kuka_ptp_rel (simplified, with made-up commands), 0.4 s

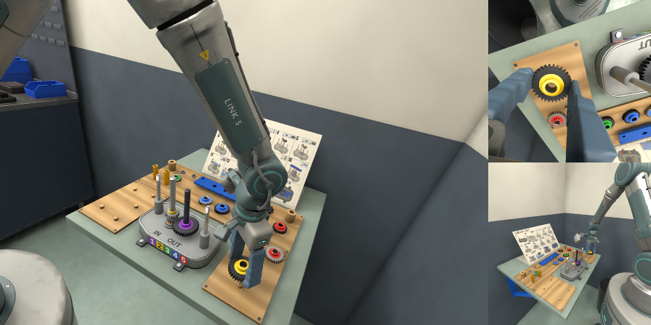R joints 62 29 117 9 34 -14, 269 -410 67, 8 4 -100, 82 56 9, 59. Torso joints 198. Base. Camera -104 -390 503, 89 0 -45, 8 -98 16

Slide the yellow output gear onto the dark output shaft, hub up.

PTP_REL {A1 -3.73, A2 -9.82, A3 -0.64, A4 -1.46, A5 9.57, A6 9.69}
GRIP(48.8)
